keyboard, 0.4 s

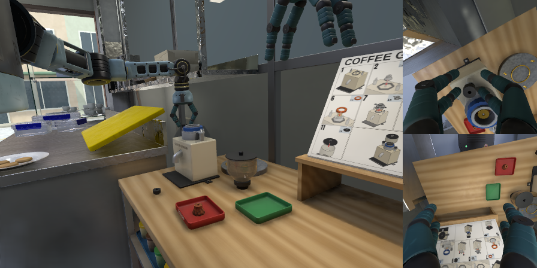R 175 -65 400, 0 100 0, -36 0 93, 112, tips 19 -66 131, 19 66 131, -19 66 131, -19 -66 131. L -77 120 938, 0 100 8, 100 -1 5, 36, tips 19 26 131, 19 -26 131, -19 -24 131, -19 24 131. Base. Camera 324, -1 18 98, 100 6 0

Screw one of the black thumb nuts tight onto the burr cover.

L> a12 s7 q46 x3 thumb 0 -1 0 index 0 1 0
